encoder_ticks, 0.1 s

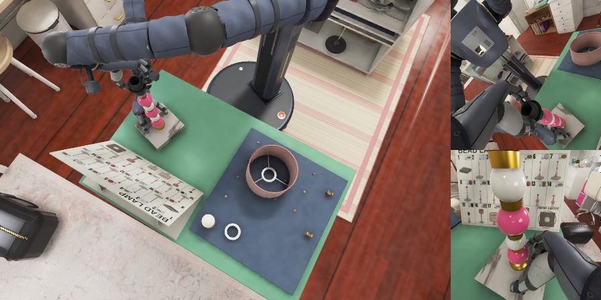R joints 55 22 -95 73 39 -16 77, 552 41 42, -13 57 -81, 97 23 0, 60, tips 16 -4 124, 15 97 125, 6 43 75, -10 41 66, -22 39 59. L joints 103 -2 -120 40 141 -113 -147, 549 55 354, 1 1 -100, 100 -10 0, 38, tips 15 -19 124, 24 -72 125, 6 -72 125, -10 -43 56, -22 -41 51. Torso joints 743. Base. Camera 602 554 1081, -18 -24 -95, -80 60 0
2671,2301,963,2880,2494,1864,2928,60,16,-4,124,15,97,125,6,43,75,-10,41,66,-22,39,59,3223,2029,682,2508,3654,759,379,38,15,-19,124,24,-72,125,6,-72,125,-10,-43,56,-22,-41,51,743,0,0,2048

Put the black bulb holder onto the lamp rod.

2656,2299,966,2870,2476,1869,2924,60,3,-7,122,14,94,126,6,43,75,-10,41,66,-21,39,59,3207,2134,770,2589,3692,879,682,40,15,-18,124,24,-73,125,6,-72,125,-10,-44,55,-21,-41,51,742,0,0,2048
